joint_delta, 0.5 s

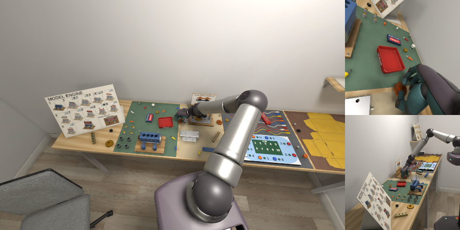R joints 47 75 39 86 -5 12 -71, 600 -85 41, 1 2 -100, 80 59 2, 7, tips 18 31 107, 19 61 108, 6 45 63, -10 42 56, -22 42 50. Torso joints 859. Base. Camera 17 133 879, 61 -16 -78, -25 -97 0

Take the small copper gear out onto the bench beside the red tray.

R500556502471481486476498t500500500i500500499m500499500r500500500l501500500 B500500500
